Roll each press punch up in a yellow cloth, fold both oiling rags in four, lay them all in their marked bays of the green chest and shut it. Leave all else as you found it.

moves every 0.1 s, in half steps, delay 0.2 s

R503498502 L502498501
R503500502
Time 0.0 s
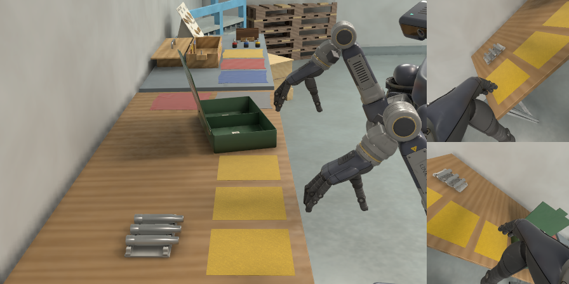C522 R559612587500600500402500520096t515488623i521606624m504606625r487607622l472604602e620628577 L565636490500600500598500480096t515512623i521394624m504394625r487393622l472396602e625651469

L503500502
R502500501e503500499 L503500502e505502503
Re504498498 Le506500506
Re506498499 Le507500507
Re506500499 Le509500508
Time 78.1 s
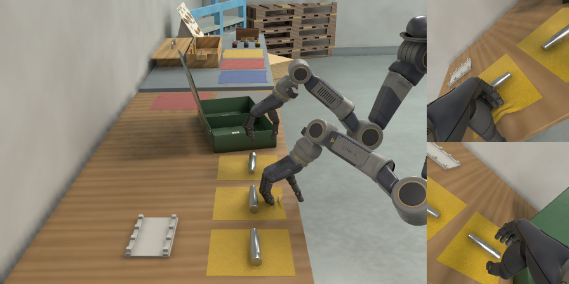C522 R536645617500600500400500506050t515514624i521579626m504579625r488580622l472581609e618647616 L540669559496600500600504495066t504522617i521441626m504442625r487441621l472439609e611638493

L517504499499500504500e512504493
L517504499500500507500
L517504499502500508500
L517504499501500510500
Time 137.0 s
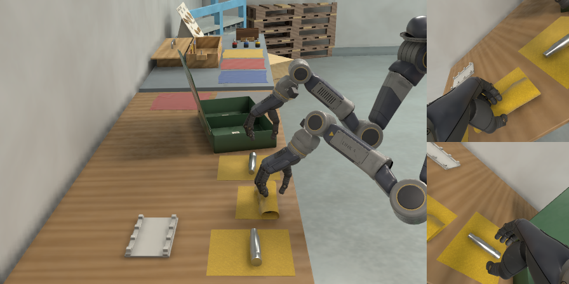C522 R536645617500600500400500506050t515514624i521579626m504579625r488580622l472581609e618647616 L537663559497600500600503491029t515475624i521431626m504431625r487431622l472429609e610641498

L496510502
L497510501
L500510500m500497501
L502510501
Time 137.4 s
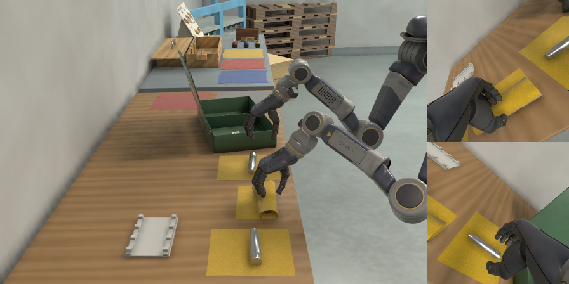C522 R536645617500600500400500506050t515514624i521579626m504579625r488580622l472581609e618647616 L536663559496600501600504491029t515475624i521431626m504432625r487431622l472429609e610641498

Li501500500
hold
hold
Li500501500
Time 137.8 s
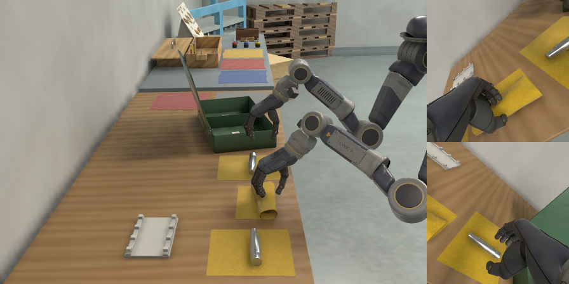C522 R536645617500600500400500506050t515514624i521579626m504579625r488580622l472581609e618647616 L536664559497600500600503491031t515475624i521430626m504430626r487431622l472429609e610641498

hold
L504500501i500502499m500501500
L504496501i500503499
Lm500502500
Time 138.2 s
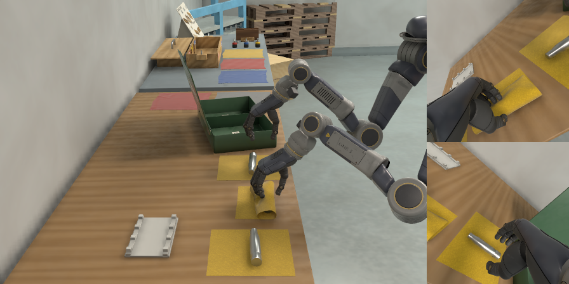C522 R536645617500600500400500506050t515514624i521579626m504579625r488580622l472581609e618647616 L536664559497600500600503491031t515475624i521429626m504428626r487431622l472429609e610641498

hold
Li499502500m499502499
Li499501500m499502499
Lm500502499
Lt500501500i500499501m500501500r500499500l500499500
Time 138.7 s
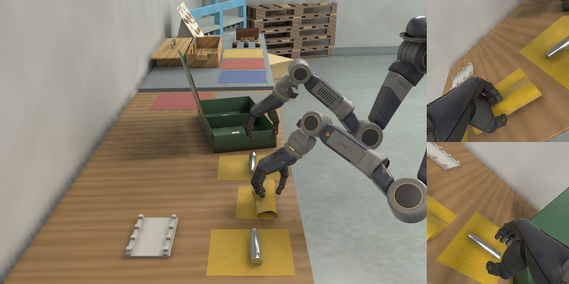C522 R536645617500600500400500506050t515514624i521579626m504579625r488580622l472581609e618647616 L536663559497600500600503491029t515475624i521432625m503431625r487431622l472429609e610641498

Lt500510500i500489501m500491500r500491500l500490500
Lt500518500i500478500m500482500r500484500l500482500
Lt500518500i500477499m501481500r500486500l500483499
Li500489499r500488500
Li500499500m500496500
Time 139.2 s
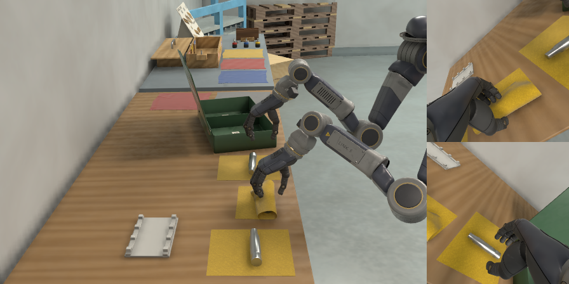C522 R536645617500600500400500506050t515514624i521579626m504579625r488580622l472581609e618647616 L536664559498600500600502491056t515488625i521415626m503418625r487419622l472414610e610641498

hold
hold
hold
L500498500
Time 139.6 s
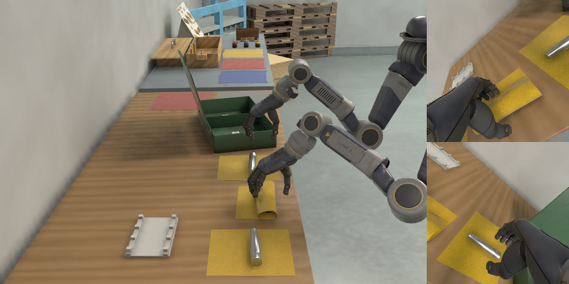C522 R536645617500600500400500506050t515514624i521579626m504579625r488580622l472581609e618647616 L536664559498600500600502491070t515496624i521410626m504411625r487410622l472409609e610641498

hold
L502498501
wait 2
L502500501
L502502501
hold
L503504499
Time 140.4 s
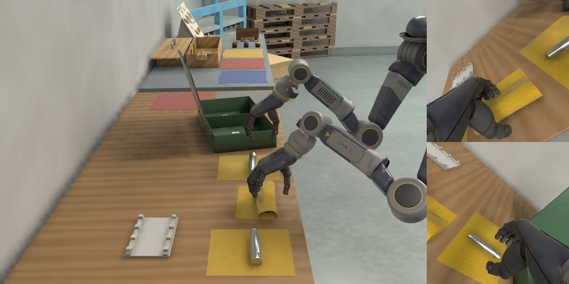C522 R536645617500600500400500506050t515514624i521579626m504579625r488580622l472581609e618647616 L536664559497600500600503491070t515496624i521410626m504411625r487410622l472409609e610641499

L503506499
L503506499
L503504499
L502504501
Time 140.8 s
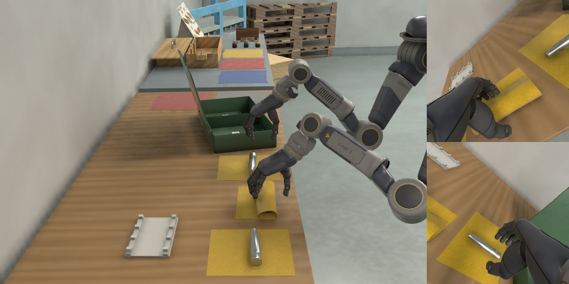C522 R536645617500600500400500506050t515514624i521579626m504579625r488580622l472581609e618647616 L536665559498600500600502491070t515496624i521410626m504411625r487410622l472409609e610641499

L502502501
L503502502e498496496
hold
L503500499
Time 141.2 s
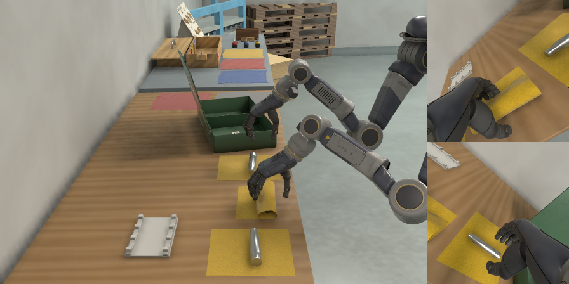C522 R536645617500600500400500506050t515514624i521579626m504579625r488580622l472581609e618647616 L536666559498600500600502491070t515496624i521410626m504411625r487410622l472409609e611641498

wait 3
L502500501
hold
L502502501
L502504501
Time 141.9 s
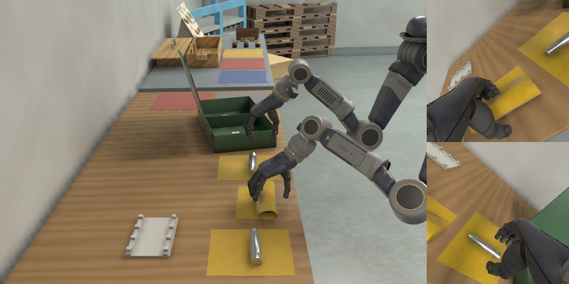C522 R536645617500600500400500506050t515514624i521579626m504579625r488580622l472581609e618647616 L536666559497600500600503491070t515496624i521410626m504411625r487410622l472409609e611641498

L503506499
L504506501
L504506501
L504506501
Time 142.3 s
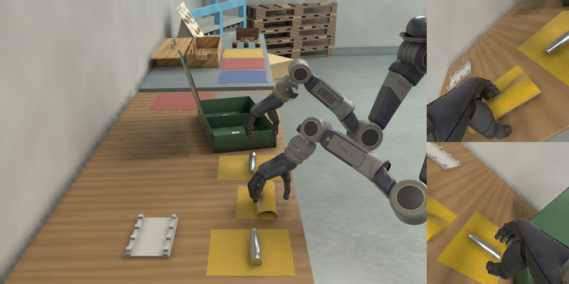C522 R536645617500600500400500506050t515514624i521579626m504579625r488580622l472581609e618647616 L536668559498600500600502491070t515496624i521410626m504411625r487410622l472409609e611642498

L507506500
L509504501
L509500501
L510500499
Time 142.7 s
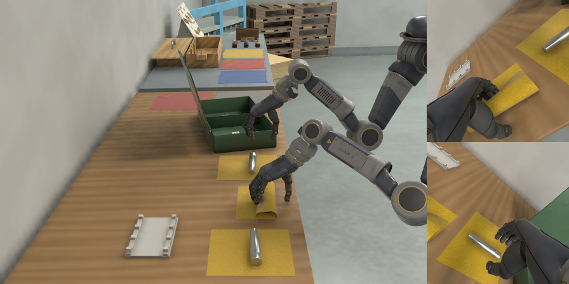C522 R536645617500600500400500506050t515514624i521579626m504579625r488580622l472581609e618647616 L537669559498600500600503491070t515496624i521410626m504411625r487410622l472409609e613643498

L510500499
L510500499
L512500501i501502500
L512498501
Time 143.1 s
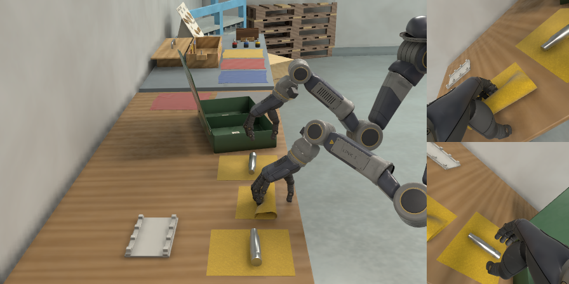C522 R536645617500600500400500506050t515514624i521579626m504579625r488580622l472581609e618647616 L539669559497600500600503491071t515496624i521409626m504410625r487410622l472409609e614644498

L510498499
L510498499m501501500
L510500499
L508500498
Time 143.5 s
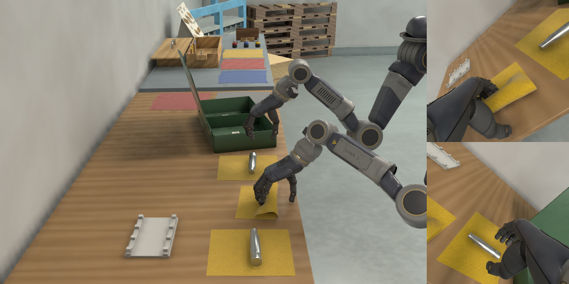C522 R536645617500600500400500506050t515514624i521579626m504579625r488580622l472581609e618647616 L541669559497600500600503491071t515496624i522410625m504410625r487410622l472409609e615644498

L507498500i499502500
L507498500
hold
hold
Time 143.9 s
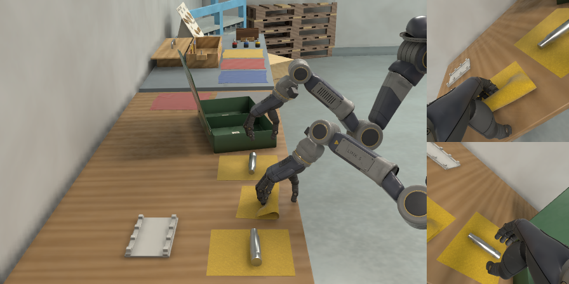C522 R536645617500600500400500506050t515514624i521579626m504579625r488580622l472581609e618647616 L542669558498600500600503491070t515496624i521411625m505410625r487410622l472409609e616645498

Lm499501500
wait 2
L504498501
L506498499m500501499
L507500500500502500500
L508500498
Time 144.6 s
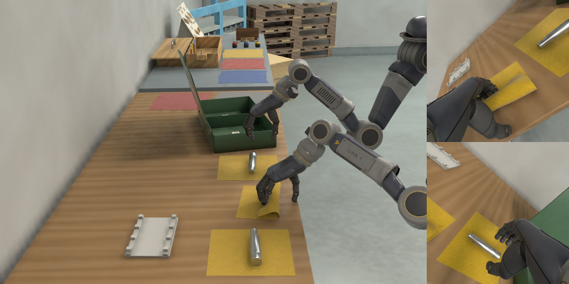C522 R536645617500600500400500506050t515514624i521579626m504579625r488580622l472581609e618647616 L542669558498600500600503491070t515496624i521411625m504411625r487410622l472409609e617645498

L508498498500502500500m500501500
L509498497500502500500
L511498498500502500500i501501500
L510498499500504500500
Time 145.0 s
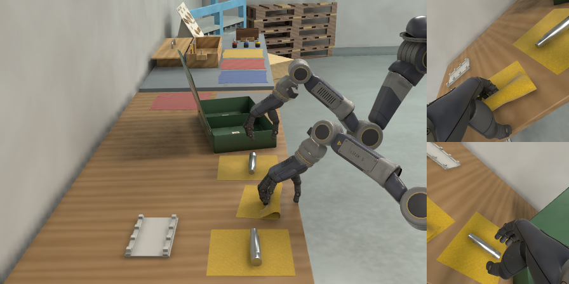C522 R536645617500600500400500506050t515514624i521579626m504579625r488580622l472581609e618647616 L544669558498600501599502489070t515496624i521411625m504411625r487410622l472409609e618646497

L510498499m500501501
L509498497500502500500i500499500m500500501
L508500498m500499500
L507498500500502500500
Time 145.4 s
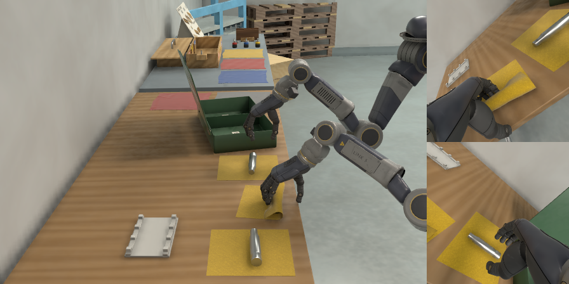C522 R536645617500600500400500506050t515514624i521579626m504579625r488580622l472581609e618647616 L545669557498600501599502488069t515496624i522411625m504411626r487410622l472409609e620646496

L506498499
L506498499i499501500
L506498499500502500500
L506498499e497494493
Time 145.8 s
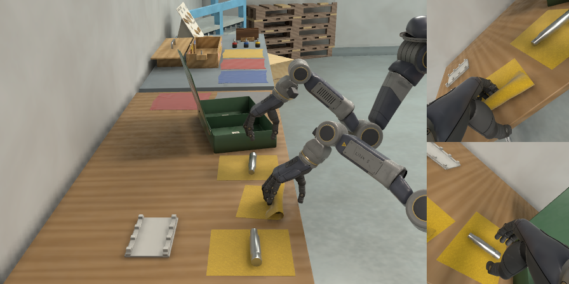C522 R536645617500600500400500506050t515514624i521579626m504579625r488580622l472581609e618647616 L546669557498600501599502487071t515496624i521410625m504410625r487410622l472409609e620647496

hold
Li500502500m501501500
hold
hold
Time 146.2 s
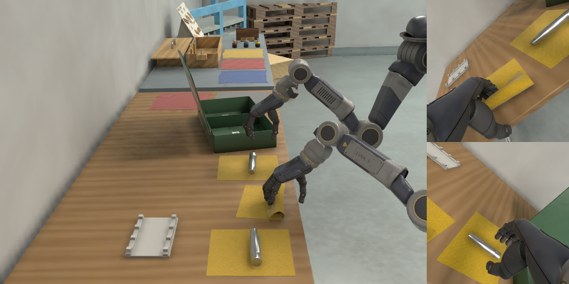C522 R536645617500600500400500506050t515514624i521579626m504579625r488580622l472581609e618647616 L547669557498600501599502486071t515496624i521410625m504410625r487410622l472409609e620646495

L499498502
L496496502
L496496502m499500500
hold
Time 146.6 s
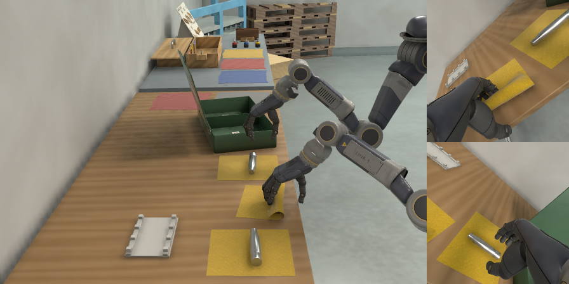C522 R536645617500600500400500506050t515514624i521579626m504579625r488580622l472581609e618647616 L546669557498600501599502486070t515496624i521411625m505411625r487410622l472409609e620646495

Li500499500
hold
Lt500496500i500505500m500504500r500504500l500504501
L492498502498502499500t500488500i500512500m500512500r500512500l500512501
L482498502499504497500i500512500m500512500r500512500
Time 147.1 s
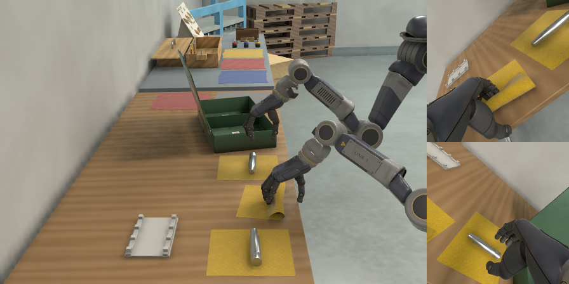C522 R536645617500600500400500506050t515514624i521579626m504579625r488580622l472581609e618647616 L546669557498600501599502486068t515495624i521412625m504411625r487411622l472411609e619646495

L479498503499504497500t500489500i500512500m500512500r500512500l500506499
L481498504499504497500t500490500i500510500m500510500r500511500l500507499
L489498502t500491500i500505500m500505500r500506500l500503499
L497498501t500497500i500503500m500504500r500504500l500504500
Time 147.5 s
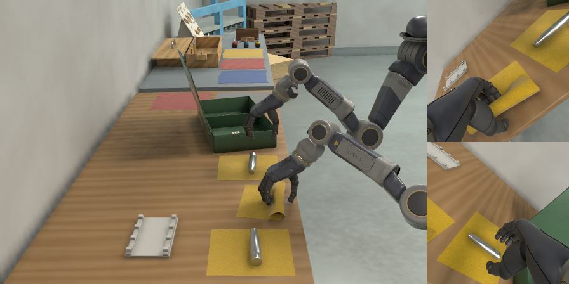C522 R536645617500600500400500506050t515514624i521579626m504579625r488580622l472581609e618647616 L541669558501600500598499482035t515479625i521429625m504429625r487429622l472425609e615643496

L502498501500500500500m500501500r500504500l500505500
Lt500495499i500504500m500503500r500506500l500509500
Lt500499500i501500500m501500500r500501500l500502500
Lt500499500i501500500m500501500r500501500l500501500
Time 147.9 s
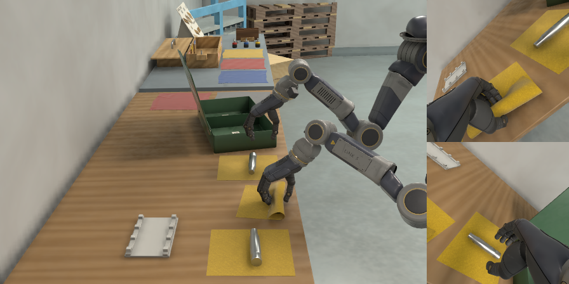C522 R536645617500600500400500506050t515514624i521579626m504579625r488580622l472581609e618647616 L541669558501600500598499482030t515476624i521431625m504431625r487433622l472431609e614643496

Li500499500r500497500l500496500
L499498502499500497500
L499498502498500492500
L496496502497500491500m500499500
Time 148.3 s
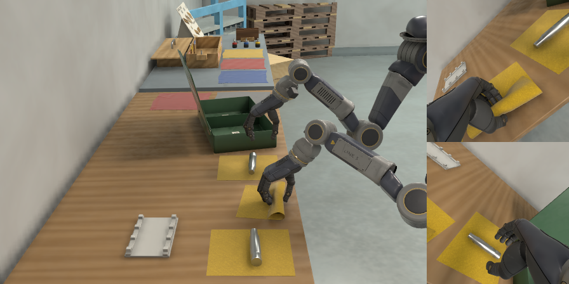C522 R536645617500600500400500506050t515514624i521579626m504579625r488580622l472581609e618647616 L540669558502600500598498482029t515476625i521431625m504432625r487432622l472429609e614642496

L496496502498500489500
L494496501498500489500
L494496501498500489500
L494496501498500489500t500498500
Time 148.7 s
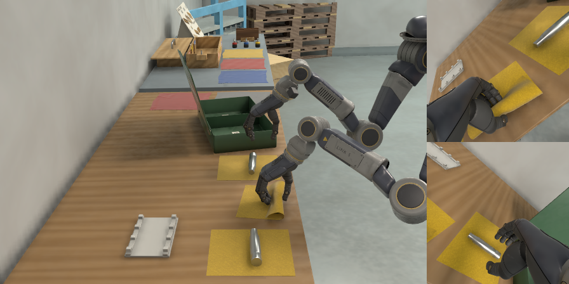C522 R536645617500600500400500506050t515514624i521579626m504579625r488580622l472581609e618647616 L540668558510599498598490483030t515476625i521431625m504431625r487431622l472428609e609639497

L496498502499500487500
L493496503499500487500t500499500
L494496501496500488500
L494496501496500488500t500501500
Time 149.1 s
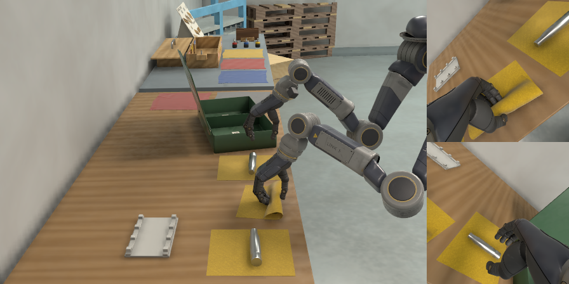C522 R536645617500600500400500506050t515514624i521579626m504579625r488580622l472581609e618647616 L538668558520598497596480483029t515475625i521431625m504431625r487431622l472428609e604636499

L494498501498500489500
L493498503498500489500
L493498503499500487500t500499499
L491496503499500487500t500498499
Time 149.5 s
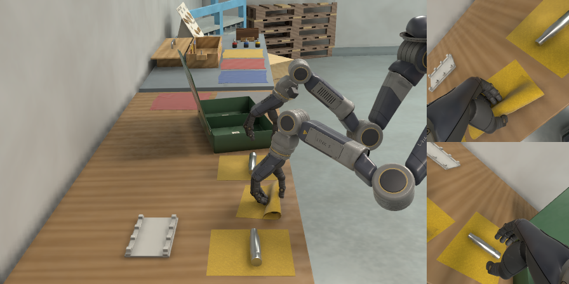C522 R536645617500600500400500506050t515514624i521579626m504579625r488580622l472581609e618647616 L537667558529596495594471483031t515477625i521431625m504431625r487431622l472428609e600632502

L491496503498500489500
L492496502497500491500t500497500
L494498501497500491500t500498500
L494498501498500492500t500500501
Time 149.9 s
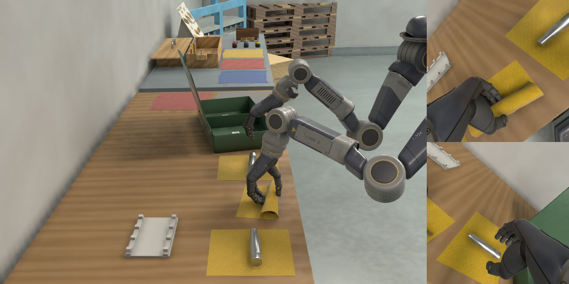C522 R536645617500600500400500506050t515514624i521579626m504579625r488580622l472581609e618647616 L535667559537593493591462484029t515475624i521431625m504431625r487431622l472428609e595628505

L496498502500500493500
L496498502
L496498502499500497500
L499498502499500497500t500498499
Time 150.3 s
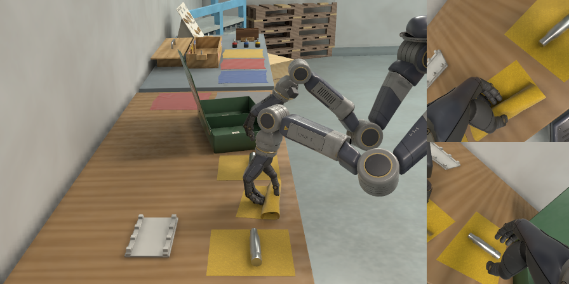C522 R536645617500600500400500506050t515514624i521579626m504579625r488580622l472581609e618647616 L534666559542590493589457484031t515476625i521431625m504431625r487431622l472428609e593626507

hold
L500500500498500499500
hold
L502498501500500500500
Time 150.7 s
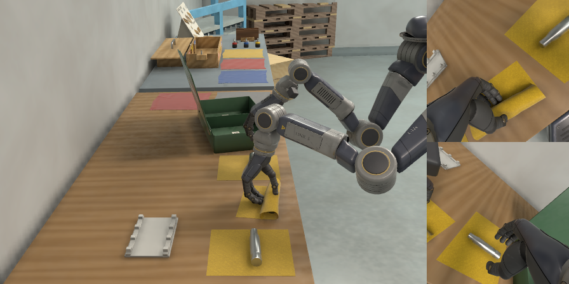C522 R536645617500600500400500506050t515514624i521579626m504579625r488580622l472581609e618647616 L533666559544589492588455484030t515476624i521431625m504431625r487431622l472428609e592625508

hold
Lt500498500
hold
L503500499501500503500t500505500i500493500m500493500r500493500l500493500
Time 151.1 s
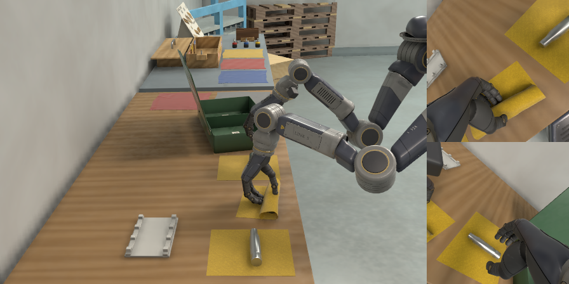C522 R536645617500600500400500506050t515514624i521579626m504579625r488580622l472581609e618647616 L533666559544589492588455484030t515476624i521431625m504431625r487431622l472428609e592625508

L504500501501500506500t500507500
L507500500502500508500t500507500m500495500e507504486
L510498499503500514500t500503500
L511500498504502519500
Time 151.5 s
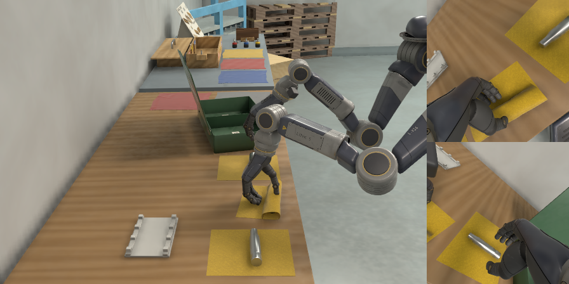C522 R536645617500600500400500506050t515514624i521579626m504579625r488580622l472581609e618647616 L534666559541591493590459484042t515482624i521424625m504424625r487424622l472422609e593626506

L511500498503502524500
L513502499505500525500
L513504499505500525500
L511504498503500524500
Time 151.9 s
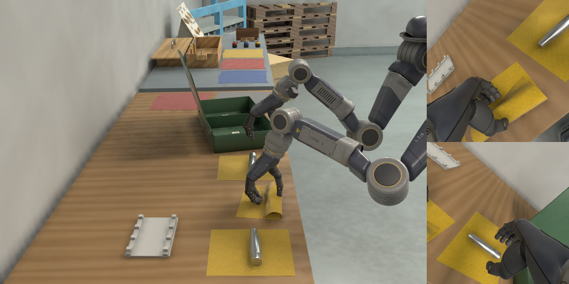C522 R536645617500600500400500506050t515514624i521579626m504579625r488580622l472581609e618647616 L535667559525597496595475482044t515482624i521424625m504424625r487424622l472422609e600632501

L509504497504500522500
L508504498504500519500
L507502500502500516500
L507502500502500511500
